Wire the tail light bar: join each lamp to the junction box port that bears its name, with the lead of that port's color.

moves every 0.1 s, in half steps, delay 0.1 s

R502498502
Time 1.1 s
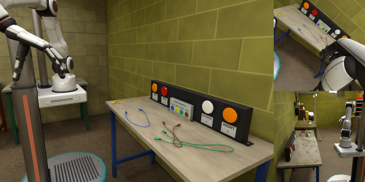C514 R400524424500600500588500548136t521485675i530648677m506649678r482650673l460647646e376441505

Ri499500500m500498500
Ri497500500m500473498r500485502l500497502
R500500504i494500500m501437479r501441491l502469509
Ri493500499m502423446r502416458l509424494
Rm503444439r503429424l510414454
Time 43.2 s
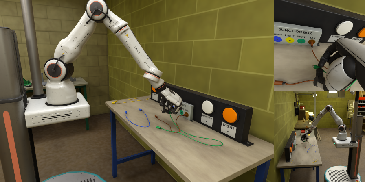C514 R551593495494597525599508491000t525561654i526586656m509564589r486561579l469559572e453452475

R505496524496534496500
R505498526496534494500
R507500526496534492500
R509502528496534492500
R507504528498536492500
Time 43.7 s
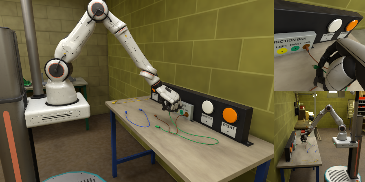C514 R554593502507597522591503459000t525561654i526586656m509564589r486561579l469559572e452452484

R507504528498536490500
R507504526498534488500
R507506526498532488500
R509508528498532486500
R509510528498532486500
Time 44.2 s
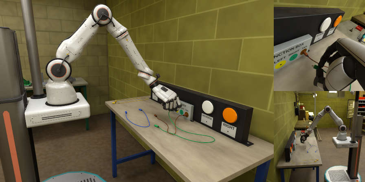C514 R558594509523596516573494432000t525561654i526586656m509564589r486561579l469559572e455457495

R507512526498532486500
R515520528498530486500
R527532531500524486500
R531538529500518490500
R527532521500510494500
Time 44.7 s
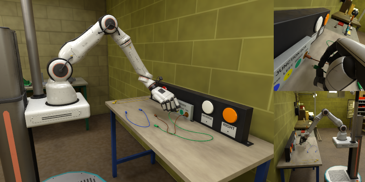C514 R563601516538592507551485415000t525561654i526586656m509564589r486561579l469559572e462470507

R518520511
hold
Rt503515491i501486493
Rt502511494i500490495m500501499r499501499l500501499
Rt502507496i500494497
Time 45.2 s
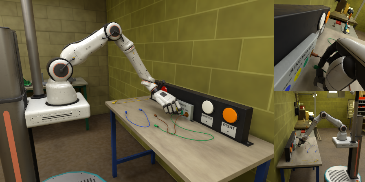C514 R567604518539592505548484414000t525561654i525586656m509564589r486561579l469559572e464473509

hold
Rm500500501l501499501
Rr500500501
hold
hold
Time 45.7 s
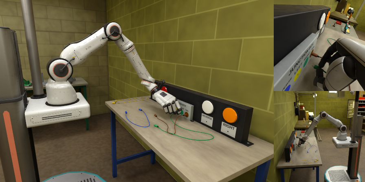C514 R567604518539592505548484414000t525560654i525586656m509565589r485561579l469559572e464473509

hold
R512498506500504500500
R522496509500506498500
R520496509i501492497m500499500
R512496506500502500500t501507496i501493497
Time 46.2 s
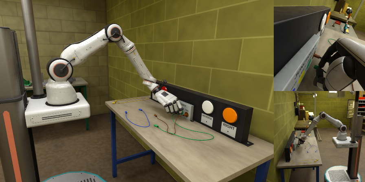C514 R571604520540592504546484413000t525560654i525586656m509564589r485561579l469559572e465476510

R508498504
R508498504
R508496504
R506494504
R506492506t501508496i501492497
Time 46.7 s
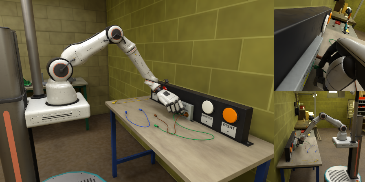C514 R573604521540592504545484412000t525560654i525586656m509564589r485561579l469559572e466477510

R508494508t502510495i502491496
R510496510t502511494i502489495
R508496510t503513492i502487493
R508496510t504514491i503485492
R508494510t504516490i503483491
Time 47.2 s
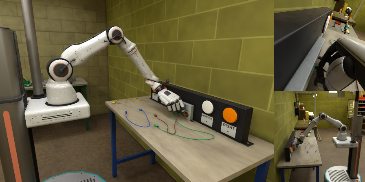C514 R574603522540592504545484412000t524561654i525587656m509564589r485561579l469559572e466478511

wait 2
R502494508
hold
R502494506
R500496502
R498498498t503512493i503487494
Rt501504498i501495498
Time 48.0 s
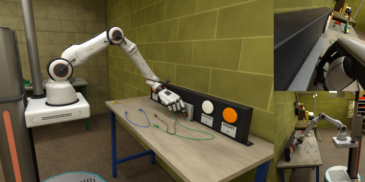C514 R575603522540592504545484412000t524561654i525586656m509564589r485561579l469559572e466479511

Rt500499500i500501500
Ri499502500
Rt500498500
Rt500498500i500502500
R496498498t500497500i500502500
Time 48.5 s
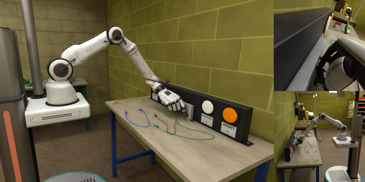C514 R575603523540592504546484412000t524559654i525589656m509564589r485561579l469559572e466479511

R488488492t500489500i499507500m500499505r500499502l500499502
R478476487t500487501i499505500m500498510r500497509l501497507
R463464479t500489500i499502500m500498512r500499507l501498505
R453460475i500498500m500499510r500499504l502497505
R459466477i500496500m500500506r500498505l501498504
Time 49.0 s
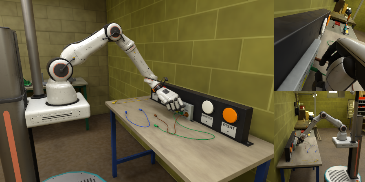C514 R570599520540591504545484412010t524547655i524594656m509562598r486558586l469557578e463473509

R471478483i500496500m500501504l501498504
R484490490i500496500r500498504
R494496496r500500503l501500502
Rm500500501l500501502
Rr500501502
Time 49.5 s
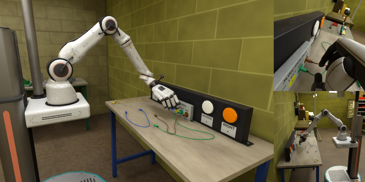C514 R564594517540592504546484412009t524545654i525589657m509562605r486556592l470554583e458466506

R500500498t500501501i500497500l500501501
R510510500502500496500t501504501i501495500
R522524501504500494500i501495500
R532536503504500492500t500501499i500498499
R534542505504500492500t501506497i501494497m500500497r500500497l501500498
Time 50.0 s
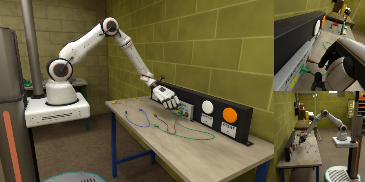C514 R567598517542590506545484412003t525548655i526585657m509562605r486557594l470555584e462471507

R526536507504500494500t500499499i500499499m499500500r500499500l501500500
R516522506t500504498i501495498m500500498r500500498l500500499
R508508502t499499502i499502502m500500502r500500502l500500502
Rt500502500i500499500m500501500r500501500l500501500
Rt500499502i499502502m500500502r500500501l500500501
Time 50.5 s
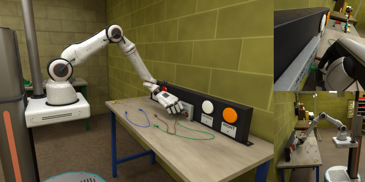C514 R573605519545589507544484412000t525551653i526581655m509561604r486557592l470555584e466476509

Rt500502501i500498501
Rt500504501i500496501m500500501
Rt500505500i501495500
Rt500500499i501494500
Rt500502498i500497498
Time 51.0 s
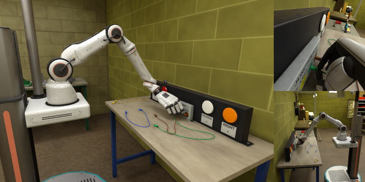C514 R573604519545589507544484412000t524554655i526580658m509561605r486557593l469555584e466476509

Rt501507496i501493495m500500497r500501497l501501497
Rt502513495i502488493m500499495r500500496l501501496
Rt502514494i503487493r500500496
Rt502511495i502490495m500500495r500500496l501501496
R500498500t502512494i502489494m500500495r500500496
